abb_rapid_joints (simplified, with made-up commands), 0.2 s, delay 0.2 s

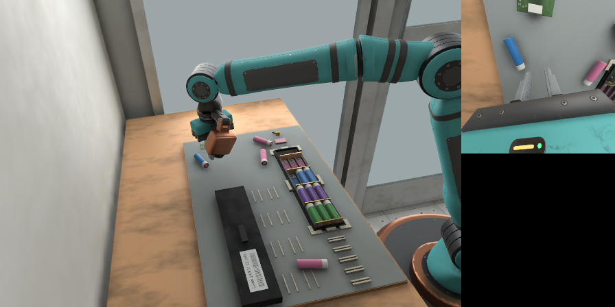R joints 42 18 82 -1 82 -130, 632 -511 60, -4 2 -100, -100 3 5, 27. Camera 993 234 648, -39 -71 -58, -86 51 -6
MoveAbsJ [41.7,17.9,82.5,-0.7,82.1,-129.7], v10, fine, tool0;
g_MoveTo 26.6;

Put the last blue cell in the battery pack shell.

MoveAbsJ [42.4,22.3,76.6,0.0,81.0,-134.4], v150, fine, tool0;
